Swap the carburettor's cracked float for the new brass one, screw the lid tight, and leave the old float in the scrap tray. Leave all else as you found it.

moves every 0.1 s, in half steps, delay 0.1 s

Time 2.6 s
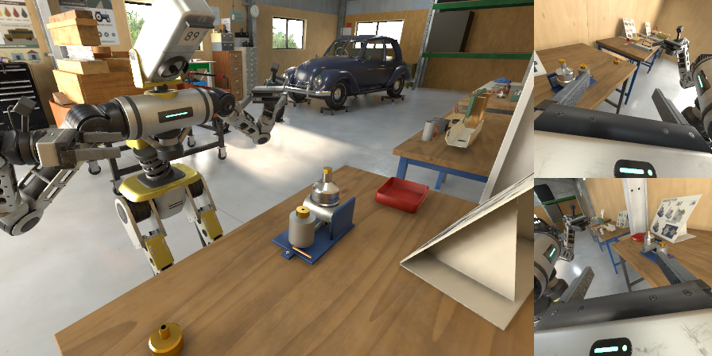C526 R418551396591510540541498409110e335602404 L493546475473518406404504528110e490595565

hold
B505500500
B518500500
B534500500
B543500500
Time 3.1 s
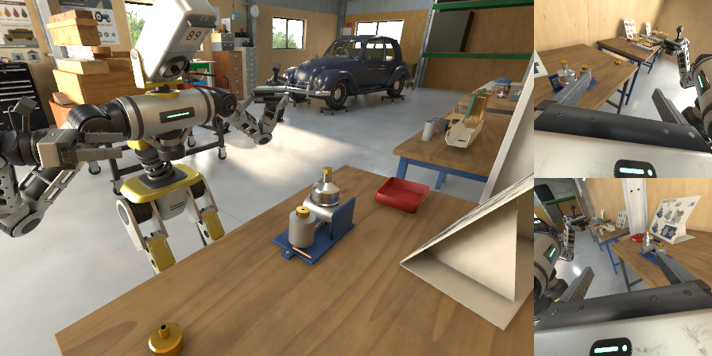C526 R421550393591510540541498409110e337602402 L496546472473518405404504528110e493595563

B542500500
B532500500
B515500500
hold
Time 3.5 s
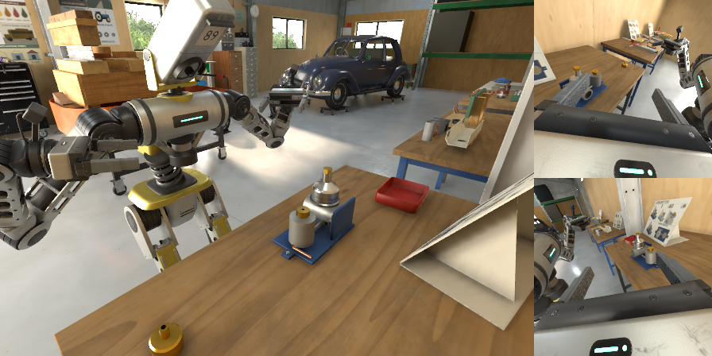C526 R435551381591510540541499409110e350602390 L509546460473519406404504528110e506595551

hold
hold
hold
hold
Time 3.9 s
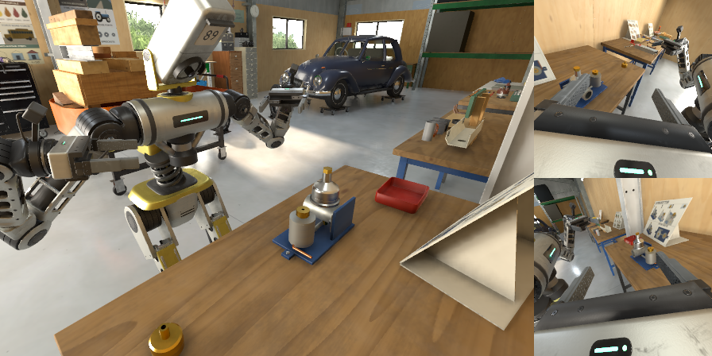C526 R433551382591510540541498409110e350602391 L508546461473518406404504528110e505595551

hold
R505502493510500502500
R516504483522498504500
R530508471537496509500
R544512464552494516500
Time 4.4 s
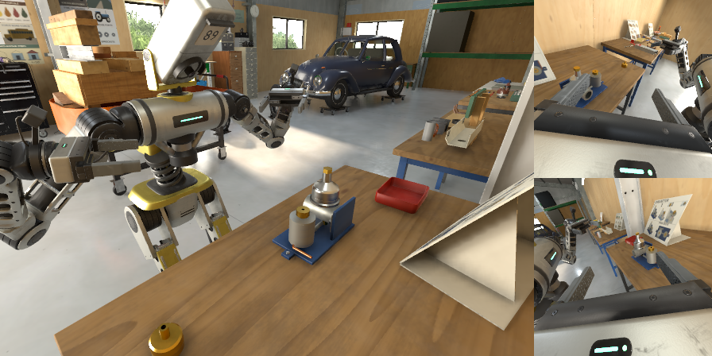C526 R435551381591508542541506409110e350601390 L508546461473518406404504528110e505595551

R562516465566488525500
R575518470574484530496
R577518482567482535500
R572518497556482535500
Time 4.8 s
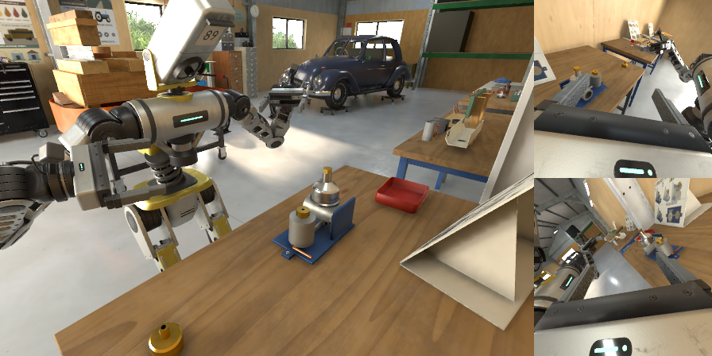C526 R448554374586502552543552426106e349592379 L508546461473518406404504528110e505595551

R566516507548482538489
R561516512539482540500
R558516515533482543500e564488451
R561516522532482547489e593526463
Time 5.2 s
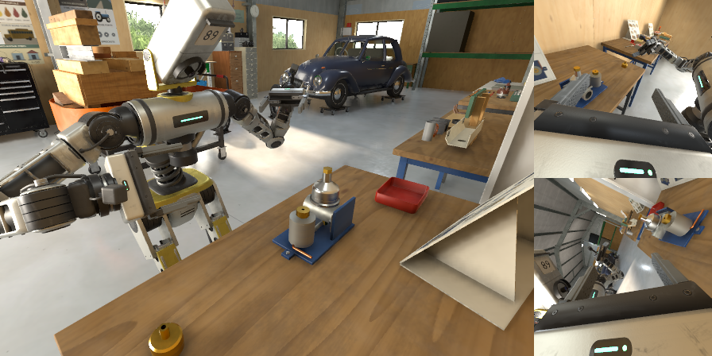C526 R463559375575505566529587460095e360579362 L508546461473518406404504528110e506595551

R571520532530480559500e617530463
R578522539523478570489
R576522541514482574500
R570524538506490574491
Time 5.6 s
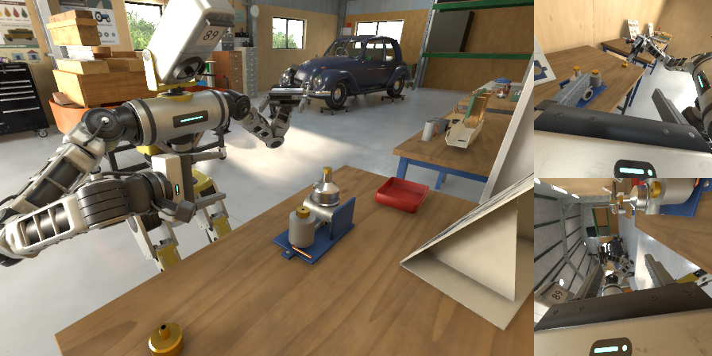C526 R477563381561518577497598479073e380582356 L508546461473519406404504528110e506595551

R565524535497496571500
R561522532489502567492
R557522531483508566500
R554522527478514561494
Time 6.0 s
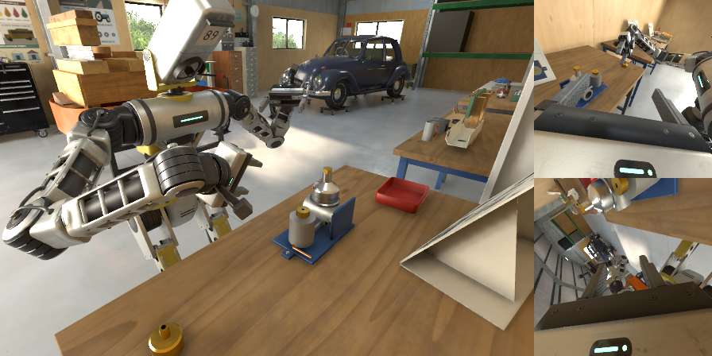C526 R493568390538550578443579477056e409569351 L508546461473519406404504528110e506595551

R553520522473518556500
R551520520469524553500
R550518516466528549500
R549518511463532542500
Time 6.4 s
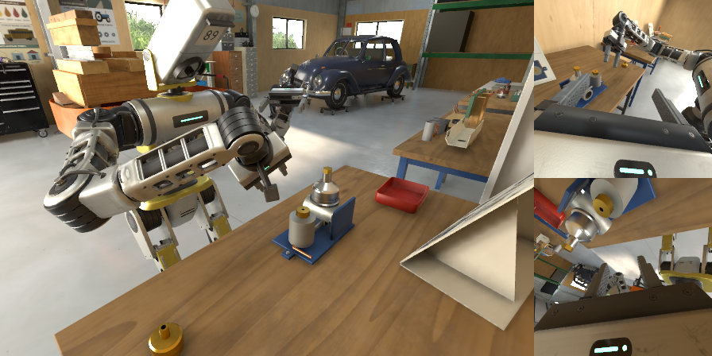C526 R503572394523574564416548474050e423559353 L508546461473519406404504528110e506595551

R548518503460536537500
R544518492459538533500
R539516479458540529500
R530514469459542525500
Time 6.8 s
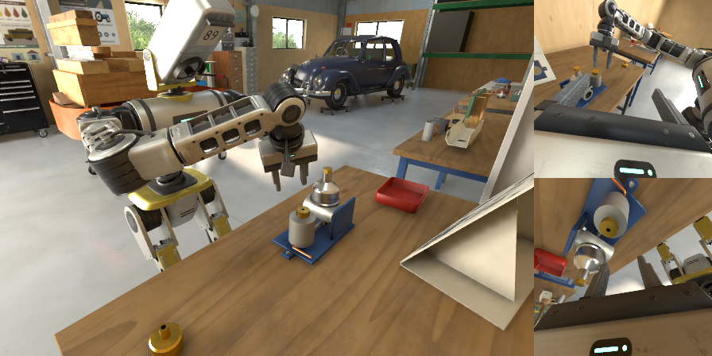C526 R514577394509595531401512492050e442544365 L508546461473518406404504528110e506595551

R521510465462538519500
R511508465469532512500
R505504472478522508500
R501502482487512504500
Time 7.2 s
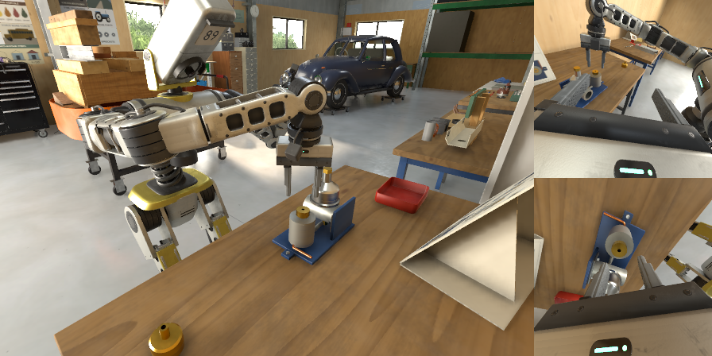C526 R518579387501600504401501517050e448538371 L508546461473518406404504528110e506595551

R499502494494506501500
R498502498498502502500
hold
hold
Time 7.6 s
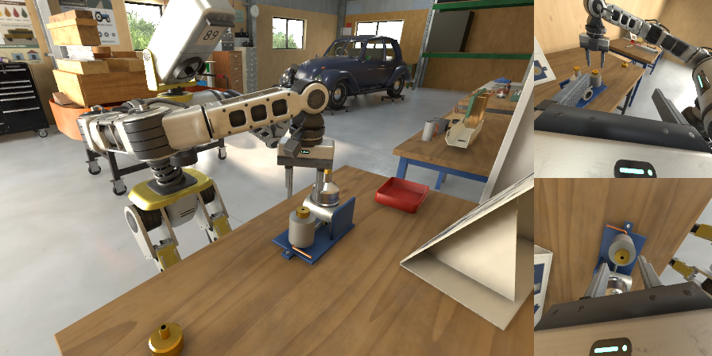C526 R518579385500600500402500521050e448538371 L508546461473518406404504528110e506595551

hold
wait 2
R502508500
R502518500
R502530500
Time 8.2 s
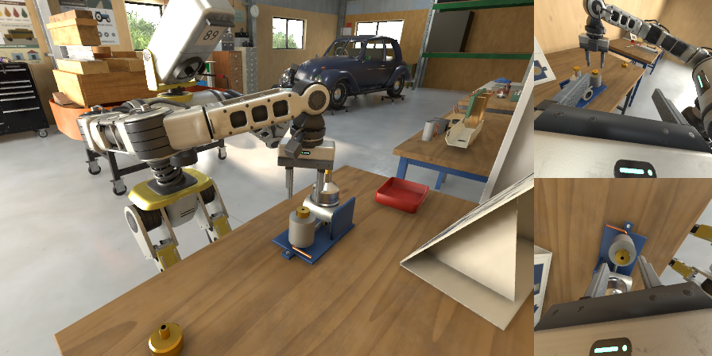C526 R518581385500600500402500521050e448539372 L508546461473518406404504528110e506595551

R502538500
R502538500
R500532500
R500522500
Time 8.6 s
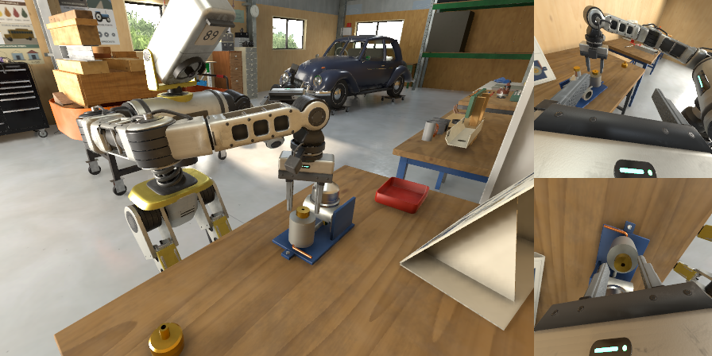C526 R518588386500600500402500521050e448542371 L508546461473518406404504528110e506595551

R500512500
R500506500
hold
hold
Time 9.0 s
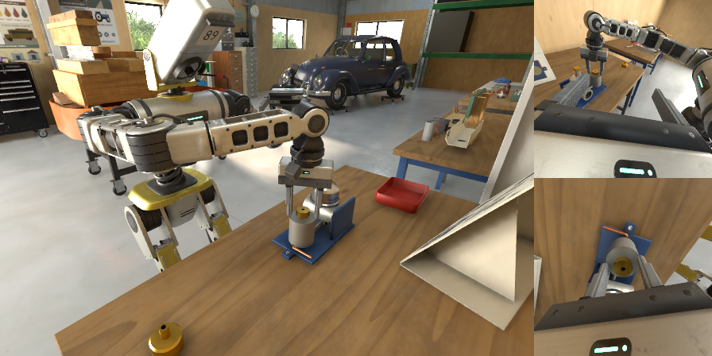C526 R518590385500600500402500521050e448543370 L508546461473518406404504528110e506595551

R500498500500500500460
R500498500500500500460
R500500500500500500468
hold
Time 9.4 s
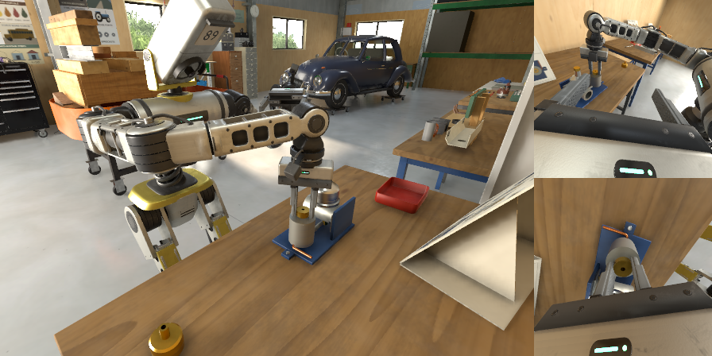C526 R518590385500600500402500521028e448543370 L508546461473518406404504528110e506595551

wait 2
R500500500500468500500
R500500500500434500500
R500498500500406500500
R500498500500392500500
